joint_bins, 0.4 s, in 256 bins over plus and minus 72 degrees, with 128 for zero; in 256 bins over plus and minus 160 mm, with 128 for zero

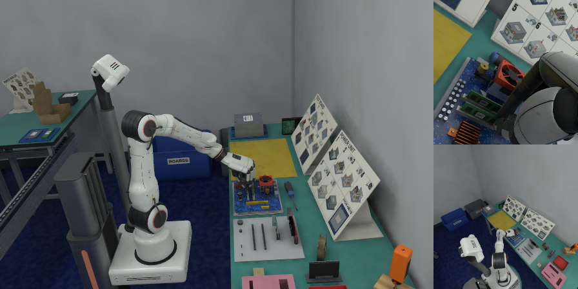R joints -56 1 128 -75 52 91, 443 327 48, 13 -1 -99, 99 -10 13, 0, tips 21 58 175, 23 74 178, 9 64 89, -14 61 80, -31 60 73. Torso joints 429. Base. Camera 431 -1175 1048, -6 89 -46, 100 3 -9

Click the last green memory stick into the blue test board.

128 123 127 131 131 122 0 125 108 136 124 149 137 128 128 128 128 128 128 128 128 128 128 128 128 128
